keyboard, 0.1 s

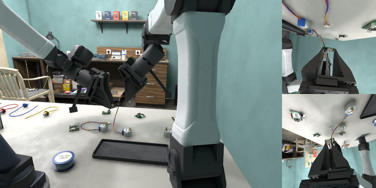R -39 190 577, -67 74 12, -20 -2 -98, 14. L -110 221 593, 89 45 -13, 16 -4 99, 34. Camera 1092, 1 29 96, 100 -2 0

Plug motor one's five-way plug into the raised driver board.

R> a3 r3 w1 i1 j4 x4 L> x10
